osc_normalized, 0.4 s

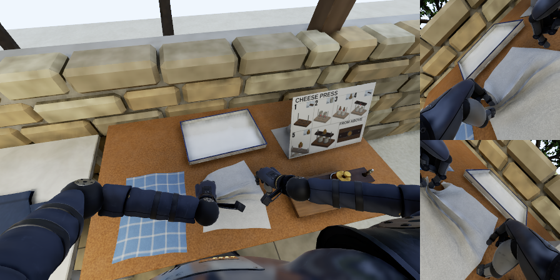R 360 -274 40, 0 0 -100, 97 26 -1, 34, tips 15 2 124, 16 60 126, 6 43 74, -10 40 66, -22 39 60. L 350 -58 40, -1 0 -100, -99 16 1, 0, tips 13 -39 122, 18 -53 124, 6 -45 62, -10 -43 56, -22 -42 51. Base. Camera 122 -14 752, 58 -11 -81, -19 -98 0

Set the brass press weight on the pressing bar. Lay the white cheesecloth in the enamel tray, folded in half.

[0.000, -0.002, 0.092, 0.000, 0.000, 0.000, 0.36, 0.000, 0.000, 0.000, 0.009, -0.038, 0.001, 0.000, 0.000, 0.000, 0.000, 0.000, 0.000, 0.000, 0.000, 0.000, 0.001, -0.003, 0.092, 0.000, 0.000, 0.000, 1.00, 0.000, 0.000, 0.000, 0.004, 0.006, -0.005, 0.000, 0.000, 0.000, 0.000, 0.000, 0.000, 0.000, 0.000, 0.000, 0.000, 0.000, 0.000]
